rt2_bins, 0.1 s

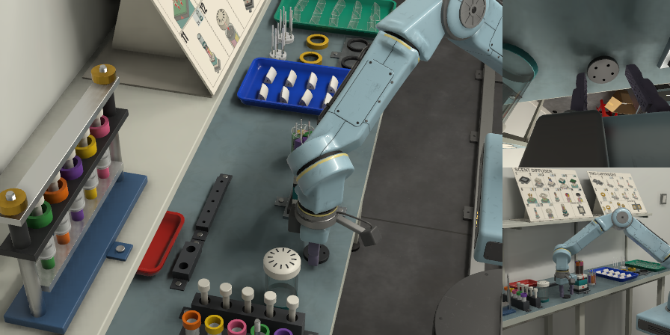R 454 432 21, 0 0 -100, 0 -100 0, 52. Camera 310 1399 1001, 19 -75 -63, -97 -25 0

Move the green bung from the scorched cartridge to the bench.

0 128 127 142 128 128 124 71
